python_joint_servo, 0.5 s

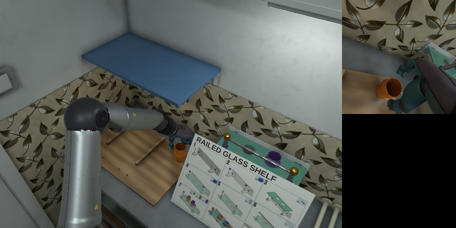R joints -34 46 -23 88 -22 23 62, 652 123 973, 0 0 -100, 92 -39 0, 63, tips 15 8 124, 23 86 126, 6 86 126, -10 40 66, -21 39 59. Torso joints 742. Base. Camera 24 -288 1834, 59 44 -68, 60 -80 0
arm.servo_j([-0.587, 0.796, -0.408, 1.535, -0.382, 0.394, 1.091])
arm.gripper.move(0.063)
arm.move_thumb(0.015, 0.008, 0.124)
arm.move_index(0.023, 0.086, 0.126)
arm.move_middle(0.006, 0.086, 0.126)
arm.move_ring(-0.010, 0.040, 0.066)
arm.move_little(-0.021, 0.039, 0.059)
torso.move(0.742)
base.move(0.000, 0.000, 0.000)

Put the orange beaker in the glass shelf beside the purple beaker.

arm.servo_j([-0.599, 0.853, -0.427, 1.539, -0.379, 0.340, 1.122])
arm.move_thumb(0.015, 0.007, 0.124)
arm.move_little(-0.021, 0.039, 0.060)
